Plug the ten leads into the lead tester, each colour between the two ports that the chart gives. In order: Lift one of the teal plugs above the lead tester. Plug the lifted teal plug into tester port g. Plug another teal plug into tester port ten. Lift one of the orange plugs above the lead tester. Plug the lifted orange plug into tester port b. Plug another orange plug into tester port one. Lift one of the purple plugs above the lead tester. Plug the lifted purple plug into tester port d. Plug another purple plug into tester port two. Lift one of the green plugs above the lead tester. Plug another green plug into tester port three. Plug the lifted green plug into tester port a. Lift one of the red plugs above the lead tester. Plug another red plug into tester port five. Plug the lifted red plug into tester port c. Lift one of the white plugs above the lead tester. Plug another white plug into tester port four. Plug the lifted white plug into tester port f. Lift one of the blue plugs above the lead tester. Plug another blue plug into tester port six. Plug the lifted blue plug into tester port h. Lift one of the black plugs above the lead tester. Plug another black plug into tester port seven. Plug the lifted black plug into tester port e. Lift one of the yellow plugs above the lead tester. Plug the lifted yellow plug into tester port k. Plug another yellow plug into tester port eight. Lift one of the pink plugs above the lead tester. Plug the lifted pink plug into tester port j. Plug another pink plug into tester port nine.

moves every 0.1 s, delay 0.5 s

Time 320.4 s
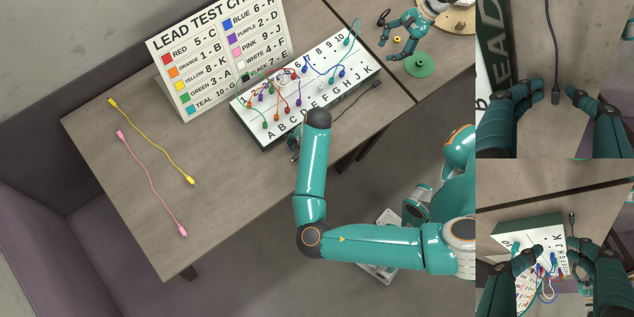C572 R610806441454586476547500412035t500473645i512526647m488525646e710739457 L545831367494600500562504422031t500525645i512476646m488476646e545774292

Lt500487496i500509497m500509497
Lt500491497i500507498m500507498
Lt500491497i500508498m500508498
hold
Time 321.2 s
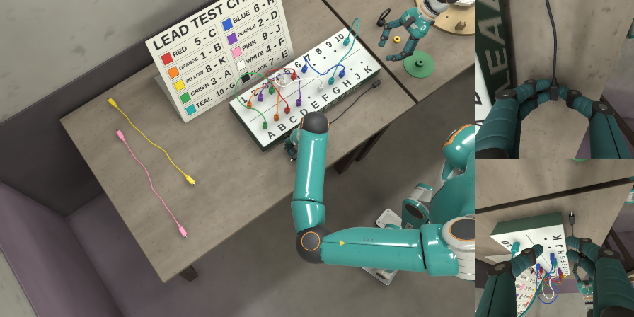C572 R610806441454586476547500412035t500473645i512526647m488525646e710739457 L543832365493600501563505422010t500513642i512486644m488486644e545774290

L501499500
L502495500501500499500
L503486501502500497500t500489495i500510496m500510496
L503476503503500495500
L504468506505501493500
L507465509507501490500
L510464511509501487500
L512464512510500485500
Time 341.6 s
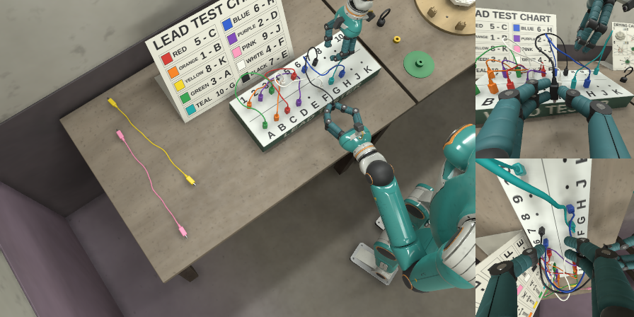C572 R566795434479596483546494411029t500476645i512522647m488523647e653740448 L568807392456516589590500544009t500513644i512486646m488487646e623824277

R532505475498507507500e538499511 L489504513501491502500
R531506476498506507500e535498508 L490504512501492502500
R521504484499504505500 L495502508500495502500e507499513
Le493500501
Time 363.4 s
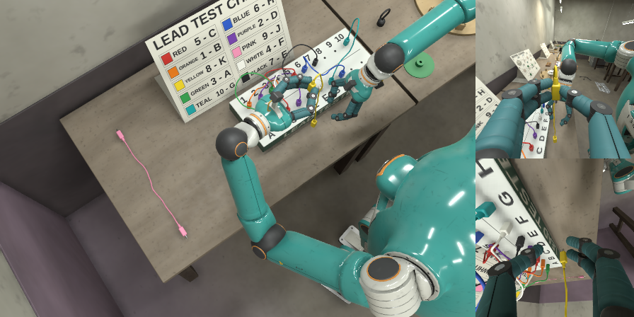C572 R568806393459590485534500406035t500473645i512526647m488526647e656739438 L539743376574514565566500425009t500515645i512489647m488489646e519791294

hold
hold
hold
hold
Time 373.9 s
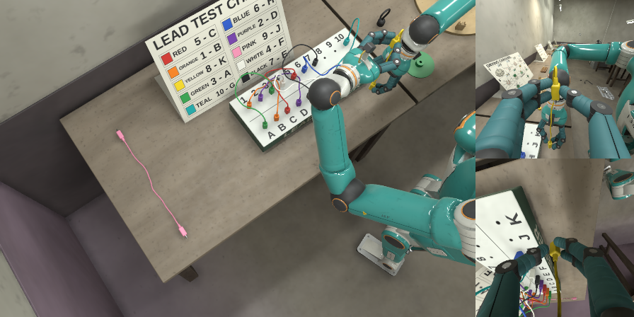C572 R600811415472595485546499411012t500482646i512507647m488516647e678746465 L590743406574514565566500425009t500515645i512489647m488489647e570791324

Rt500512494m500489495
Rt500512495i500494497m500487495
Rt500511496i500497499
Rt500505498i500499500m500494498
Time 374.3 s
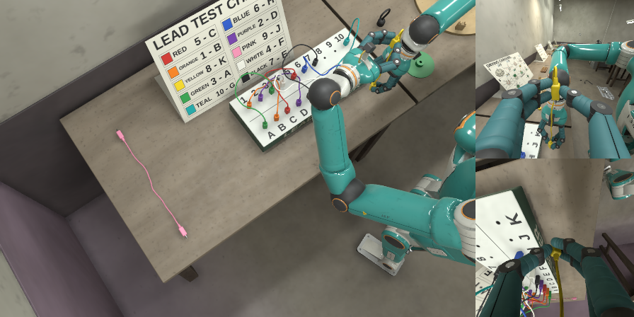C572 R600811415472595485545499411003t500488645i512502645m488513647e678746465 L590743406574514565566500425009t500515645i512489647m488489647e570791324

Rt500499500i500501500m500500499
Rt500498500i500502500m500501500
Rt500497500i500504500m500502500
Rt500496500i500505500m500503500
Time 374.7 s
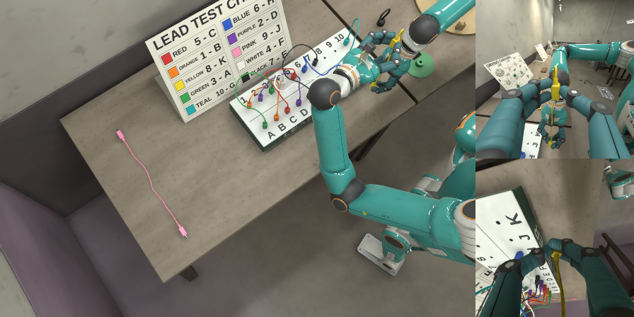C572 R600811415472595485546499411000t500489643i512498643m488513646e678746465 L590743406574514565566500425009t500515645i512489647m488489647e570791324

Rt500492500i500515502m500508500
Rt500493501i500517503m500506500
Ri500515503m500503500
hold
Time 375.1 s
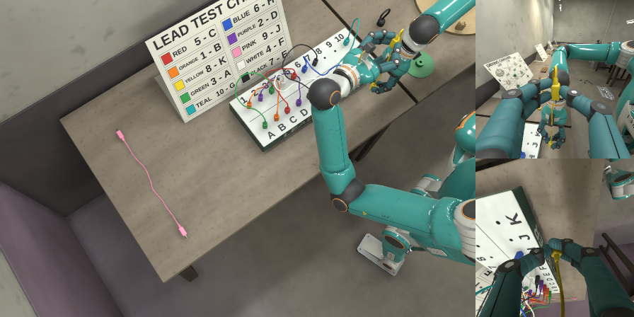C572 R600811415472595485546499411002t500488644i512499643m488515646e678746465 L590743406574514565566500425009t500515645i512489647m488489647e570791324

Rt500498501i500505501
R499500499500498500500
R498499499500495500500
R498499499499495500500
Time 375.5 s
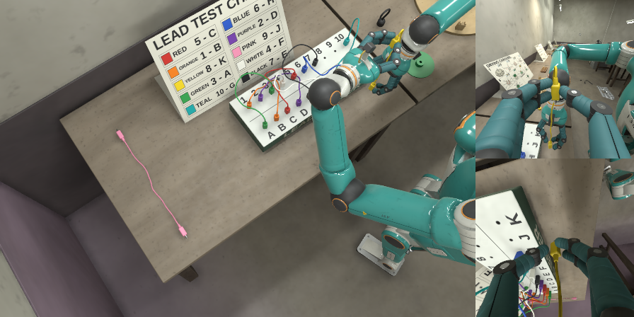C572 R600811415472595485546499411014t500482644i512508644m488519646e678746465 L590743406574514565566500425009t500515645i512489647m488489647e570791324

hold
hold
hold
hold
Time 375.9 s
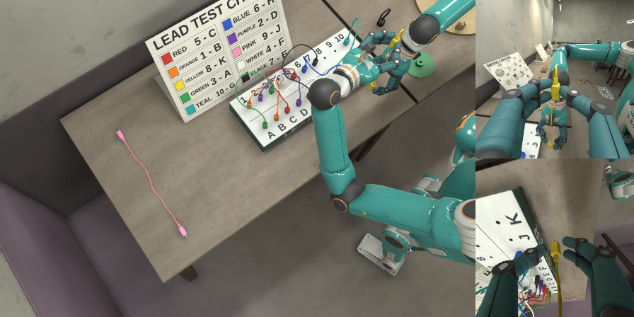C572 R600811415472595484546499411025t500478645i512520646m488521646e678746465 L591743406574514565566500425009t500515645i512489647m488489647e570791324

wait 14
R500500500500500501500
R498500499500502503500
R496500498499504505500
hold
hold
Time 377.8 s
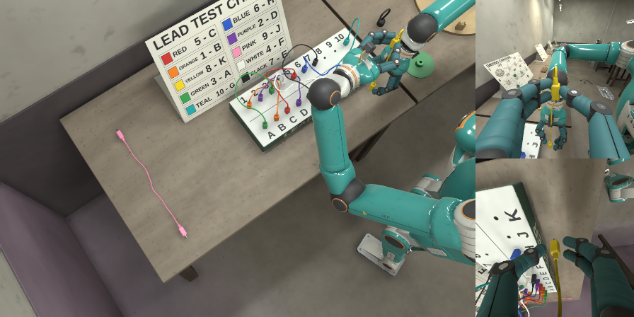C572 R599810414473595482550498414025t500478645i512521646m488521646e678746465 L590743406574514565566500425009t500515645i512489647m488489647e570791324

R500501500500500501500
Rt500502500i500499500m500499500
Rt500506498i500496499m500496499
Rt500502500i500498500m500499500
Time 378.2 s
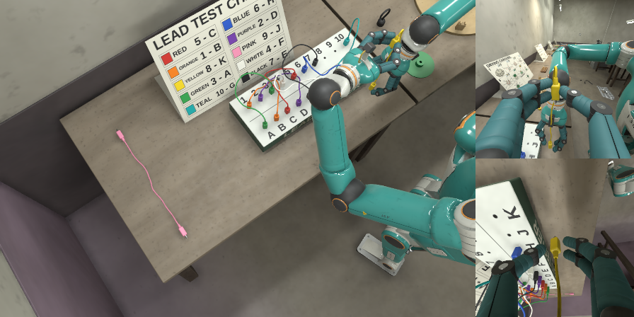C572 R598810414468593483547500412025t500478645i512521646m488521646e679747465 L590743406574514565566500425009t500515645i512489647m488489647e570791324

Rt500506498i500495499m500495499
Rt500503501i500496501m500496501
hold
Rt500502501i500496500m500496500
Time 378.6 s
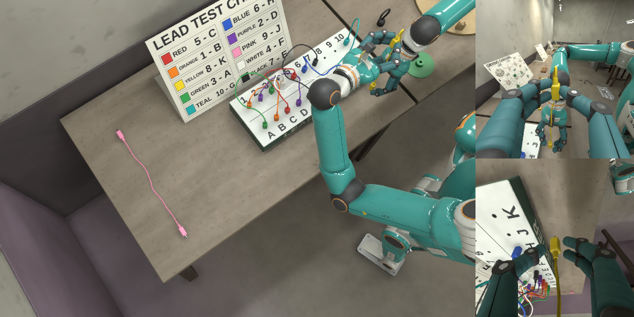C572 R598811414467593482547500412024t500479645i512520646m488520646e679747465 L590743406574514565566500425009t500515645i512489647m488489647e570791324

Rt500504501i500495500m500495500
Rt500505500i500495500m500495500
Rt500500499i500499500m500495500
Rt500499499i500500499m500495500
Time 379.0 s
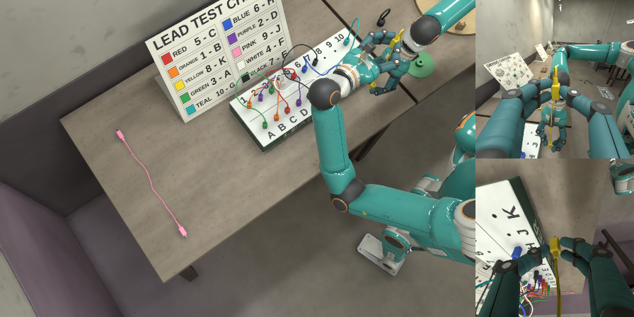C572 R598811414467593482547500412014t500484645i512516646m488516646e679747465 L590743406574514565566500425009t500515645i512489647m488489647e570791324

Rm500495500
Ri500498499m500497500
Rt500507498i500494498m500496498
Rt500511496i500490497m500494496
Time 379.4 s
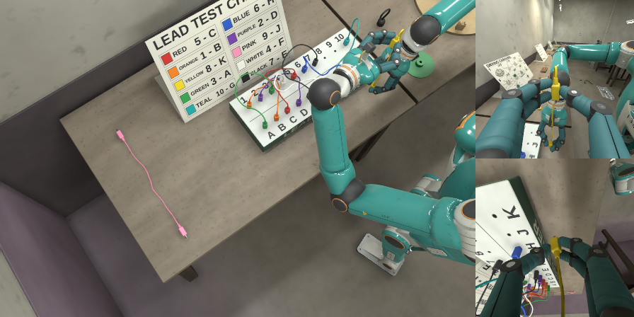C572 R598811414467593483547500412008t500487646i512513648m488511647e679747465 L590743406574514565566500425009t500515645i512489647m488489647e570791324

Rt500507498i500494498m500497498
Rt500507497i500492497m500497498
Rt500508497i500490497
R499498500t500509496i500489496m500496498 L499501499500499500500
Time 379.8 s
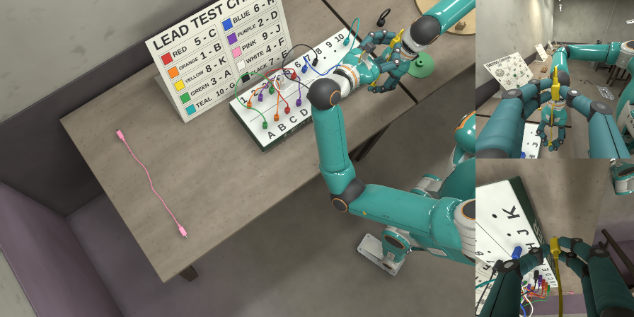C572 R598811414467593483547500412007t500485645i512513646m488507647e679747465 L590743406574514565566500425009t500515645i512489647m488489647e570791324

R497496500500499499500t500510496i500488496 L499503498500498500500
R493491500500498499500i500488495m500495498 L497507496500496500500
R488487501500497499500 L495511493500493500500
R484482501501497499500t500510496i500487495 L494514490500490500500
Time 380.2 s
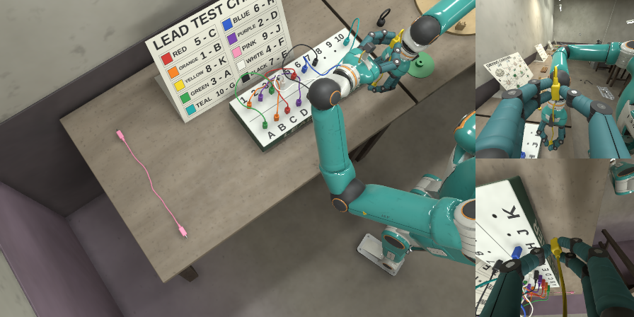C572 R598811414467593482547500412003t500488645i512512647m488505645e679747465 L590743406574514565566500425009t500515645i512489647m488489647e570791324

R482478501501496499500t500511495 L493516489500488500500
R481477501500495499500i500486494 L491517488500488500500
R481478503500495498500 L491517487500488500500
R481480505501495498500e482487493 L491518488499487500500
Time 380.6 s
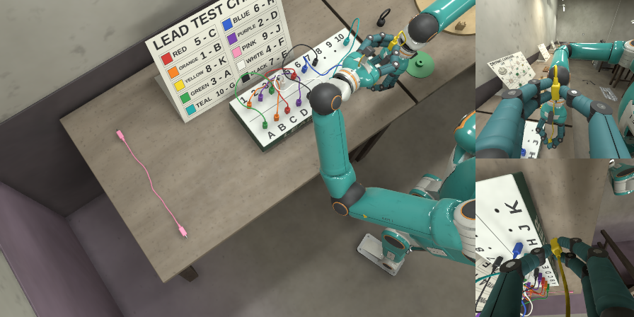C572 R596808414468593482549500413002t500489644i512512647m488504645e678746465 L589745405571514569569500428009t500515645i512489647m488489647e570792322

R481482509501495498500t500512495i500485494e484488493 L492518488499487500500
R481487514501494498500i500485493e485493493 L492517488500488500500
R481492519501493498500m500495498 L492518489500488500500
R481496522501492498500t500512494i500484493 L492519490500487500500
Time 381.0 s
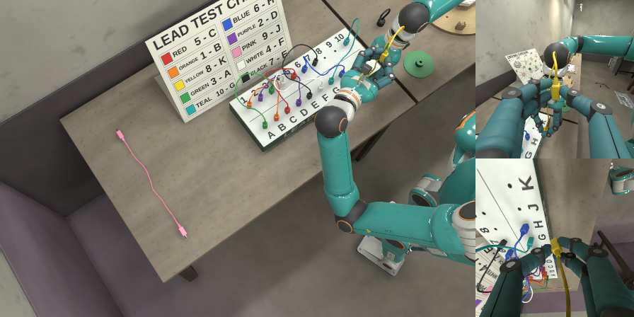C572 R589800414471594481554500416002t500489644i512512647m488504645e671742463 L586751400560514579580500439009t500515645i512489647m488489647e574800313

R482496524501492498500t500513494 L492518489500487500500
R483496524501493497500 L494519491500488500500
R482496524501493497500 L498522495499488500500
R482498524501492497500 L502526501499489500500e533516491
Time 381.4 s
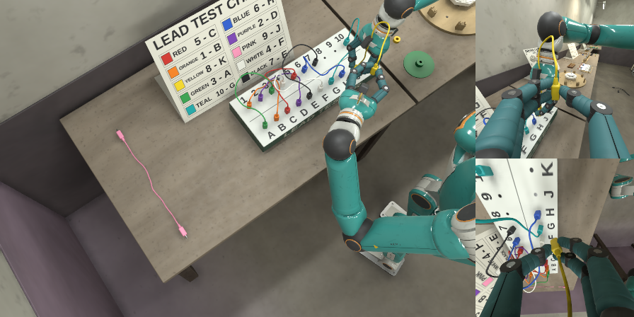C572 R580792419476595479562498421002t500489644i512512647m488504645e664738460 L582759395542515590591500458009t500515645i512489647m488489647e580807302

R482498525501492498500 L506529506500490500500
R483500524501493498500 L509531510500490500500
R485503522501494498500i500483492m500496499 L511532512500490500500
R490509516502496499500 L511532512500490500500
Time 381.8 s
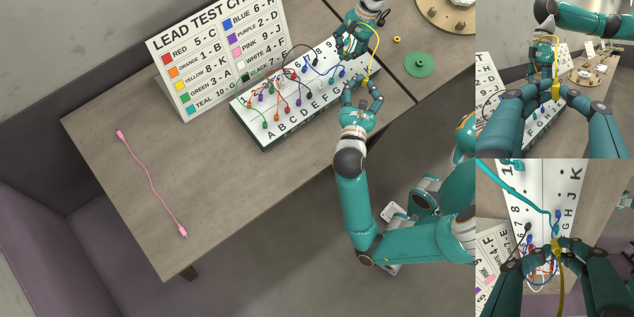C572 R572790429483596478570496429001t500489644i512512647m488503645e657738456 L579768391524515596597500476009t500515645i512489647m488489647e589814293

R496519510501498499500 L512533512500490500500
R500526506501499500500 L512533513499490500500
R502529503 L511533514499491500500
R503527502 L509532513500491501500
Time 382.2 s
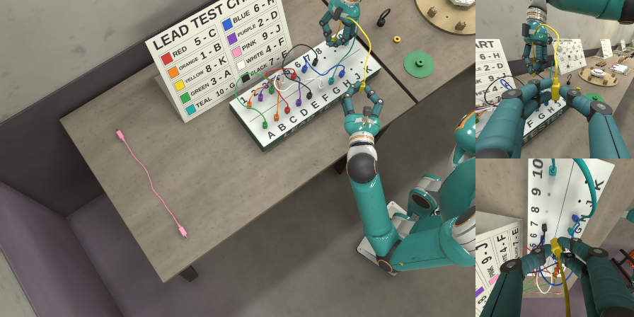C572 R565790439489597477578494437001t500489644i512512647m488503645e647738448 L581781394509515598600499491009t500515645i512489647m488489647e605820290

R504525501e503510502 L508530511500491500500
R503521500e502507501 L507525509500493500500
R502516500e501507501 L506519508500495500500
R502514499e501508501 L504515505499496500500
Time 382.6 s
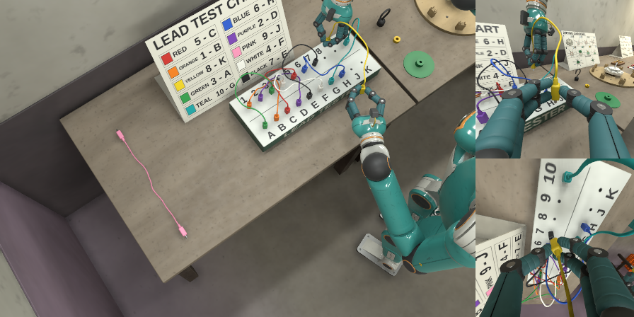C572 R563799443491597477580494440001t500489644i512512647m488503645e642741443 L585795400494515599600499506009t500514645i512489647m488489647e624824289

R501509500e501505501 L503508503499497500500
Re500502500 L502505502e501501499
R500502500
hold
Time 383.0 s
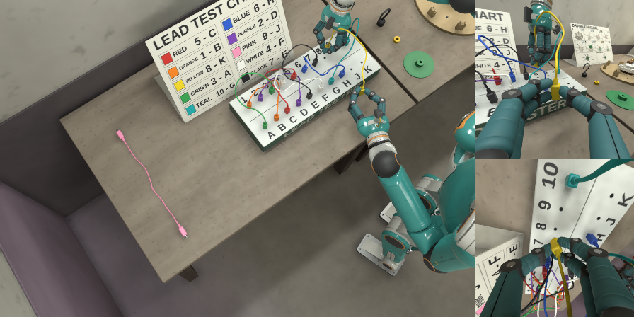C572 R565809444490597478580494440001t500489644i512512647m488503645e643746444 L588807404483515597598500518009t500514645i512489647m488489647e638823290

Ri500482491m500497499
hold
hold
hold
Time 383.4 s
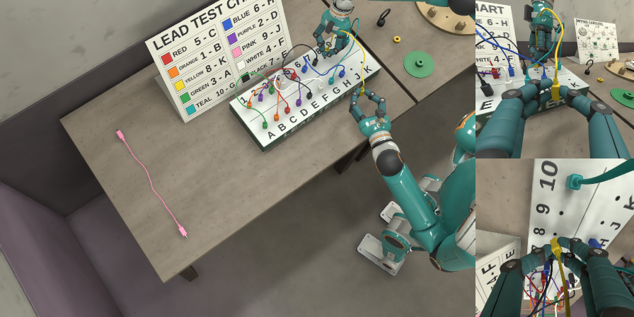C572 R565812444490597478580494440001t500489644i512512647m488503645e644748444 L590810406479516596598500521009t500514645i512489647m488489647e642823290

hold
hold
R501502500499500495500
R501505500499500492500
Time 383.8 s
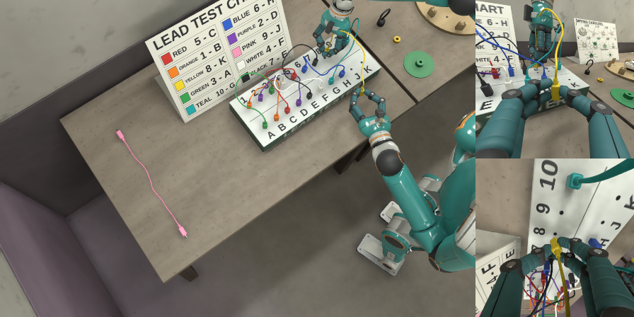C572 R565812444490597478580494440001t500489644i512512646m488503645e644749444 L589810406479516597598500521009t500514645i512489647m488489647e642823290

R500505499 L500500500
R501503500500500498500
hold
R500501500
Rm500498499
hold
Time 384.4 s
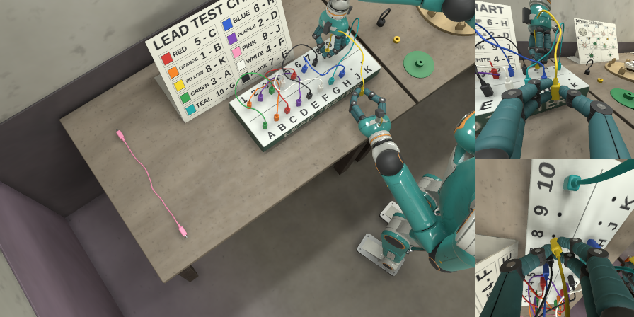C572 R565813444496597477579489440001t500489644i512512646m488503645e640749439 L589810406479516597598500521009t500514645i512489647m488489647e642823290

hold
R500501500
R499502500
R499504499
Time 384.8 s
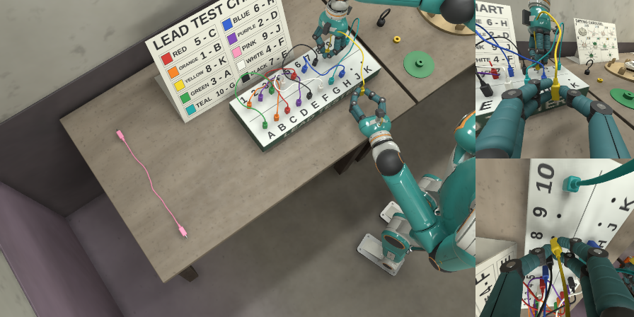C572 R565814444498597477579487440001t500489644i512512646m488503645e639749438 L590810406479516597598500521009t500514645i512489647m488489647e642823290

R499504499
R500503500
R500502500
hold
hold
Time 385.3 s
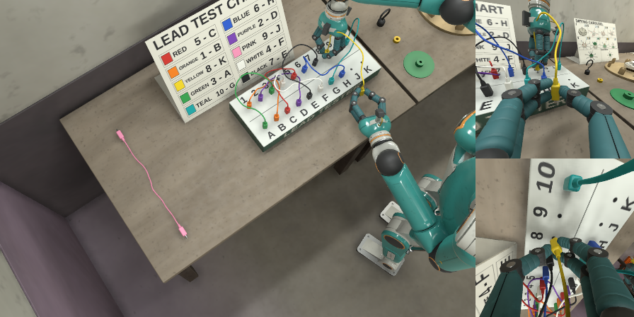C572 R565815443498597477579487440001t500489644i512512646m488503645e638749437 L590810406479516597598500521009t500514645i512489647m488489647e642823290

R500503500
R500504500i500481491m500499500
R500505499
R500506499
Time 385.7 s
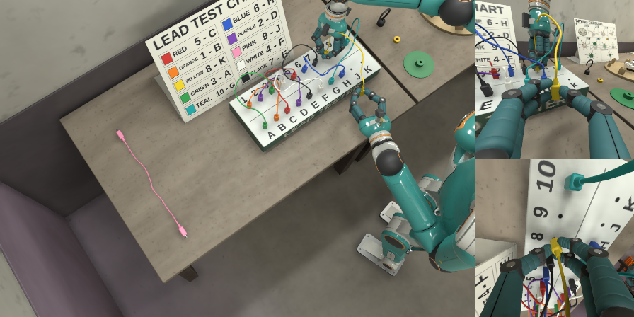C572 R565815443498597477579487440001t500489644i512512646m488503645e638750437 L590810406479516597598500521009t500514645i512489647m488489647e642823290

R500507500
R501508500
R501508499
R500508500
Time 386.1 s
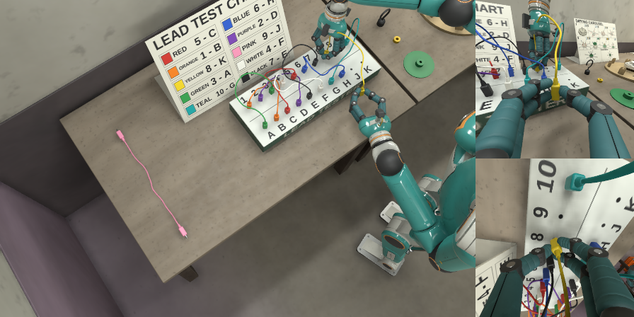C572 R565816444498597477579488440001t500489644i512512646m488503645e638750437 L590810406479516597598500521009t500514645i512489647m488489647e642823290

R500507500
R501508500
hold
hold
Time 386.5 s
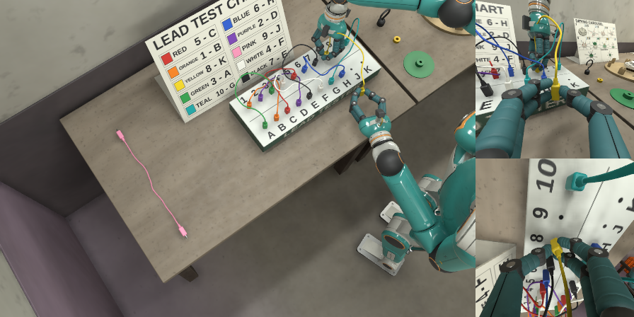C572 R565817443498597477579488440001t500490644i512512646m488504646e638751436 L590810406479516597598500521009t500514645i512489647m488489647e642823290

R501506500
R501503499
R501500499
R501498500
R501498500
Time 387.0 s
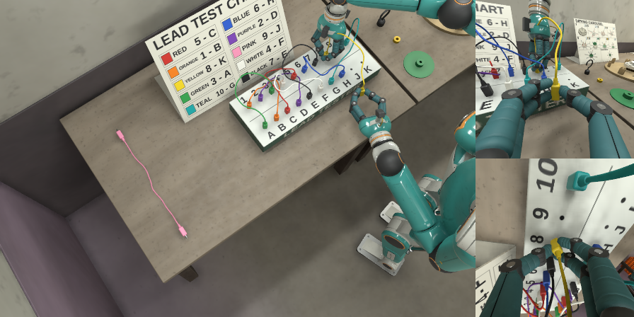C572 R565818443497597477579488440001t500490644i512512646m488504646e637751436 L590810405479516597598500521009t500514645i512489647m488489647e642823290

hold
hold
hold
R500500500
R500501500t500509496i500485493
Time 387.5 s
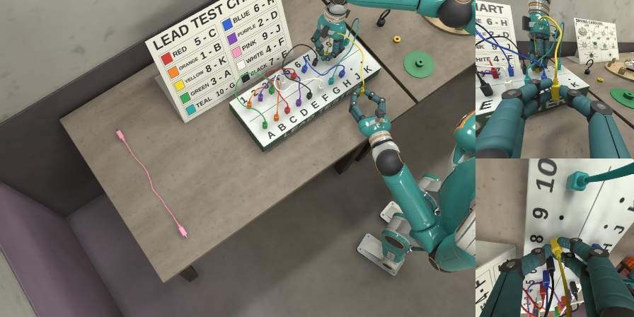C572 R565817443498597477579487440001t500490644i512512646m488504646e638751437 L589810406479516597598500521009t500514645i512489647m488489647e642823290

Rt500503499i500495498m500499500
Rt500499500i500501500m500501500
Rt500498500i500502500m500502500
Rt500497500i500503500m500504500
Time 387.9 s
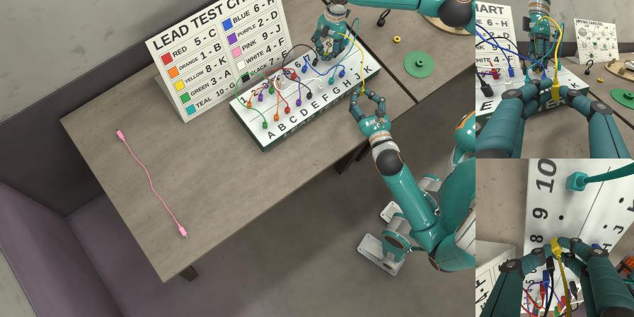C572 R565817443498597477579488440001t500489644i512512646m488504646e638751437 L589810406479516597598500521009t500514645i512489647m488489647e642823290

R501501500t500496500i500504500m500505500
Rt500489500i500509500m500516500
R500501500i500506500m500514500
Rt500495501i500503500
hold
R500499500
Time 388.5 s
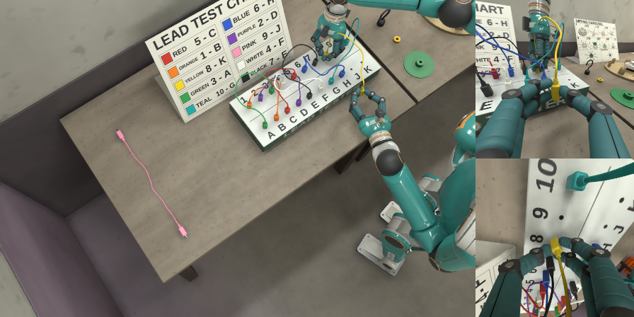C572 R565817443498597477579487440006t500487645i512514646m488506646e638751436 L590810406479516597598500521009t500514645i512489647m488489647e642823290

R500495500
R500490500
R500481500
R500471500
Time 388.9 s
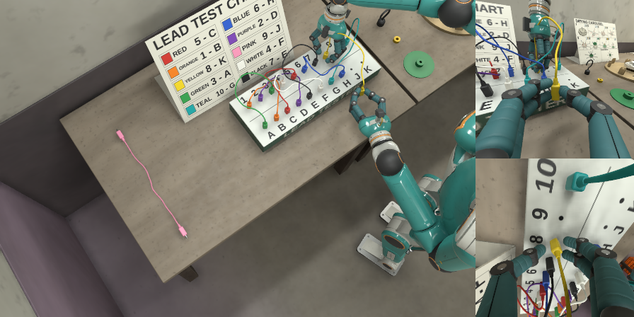C572 R565818443498597477579487440026t500477645i512521646m488519646e638751437 L590810406479516597598500521009t500514645i512489647m488489647e642823290

R501463502
R502460504499501501500t500498500i500502500m500501501e507477511
R504460508498503503500e513477516
R506461512498504504500t500498500i500502500m500502500e516481517
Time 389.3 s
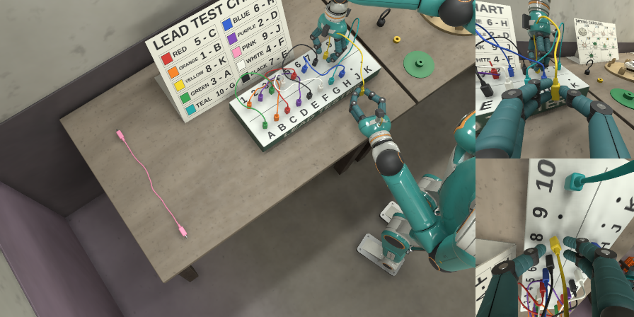C572 R565815443498597477579488440026t500478646i512521646m488521646e638750437 L590810406479516597598500521009t500514645i512489647m488489647e642823290

R509460513498505505500e520483517
R512464513498504504500t500499500i500501500m500502500e522485518
R513470513498503504500m500501500e520488516
R512481511498503503500e517493513
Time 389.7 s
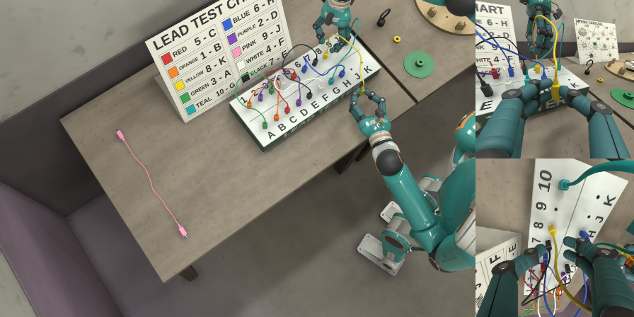C572 R565800444497597477579488440026t500478646i512521646m488521646e640742441 L590810406479516597598500521009t500514645i512489647m488489647e642823290

R508485508
R505493504499501501500
hold
hold
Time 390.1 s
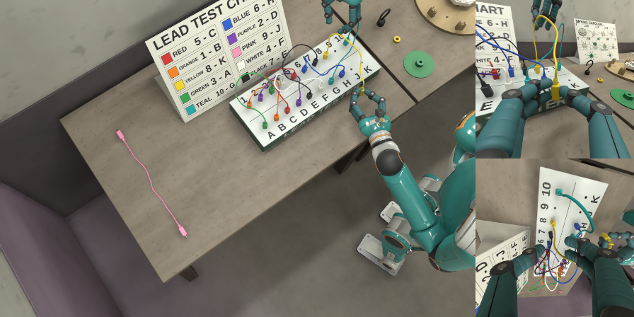C572 R569783450488596475575492435030t500476646i512523647m488523646e648734449 L589810406479516597598500521009t500514645i512489647m488489647e642823290

hold
R504500502500501500500
R509500505500502501500t500499500i500501500m500501500
R518500509499502502500 L502499504501499500500
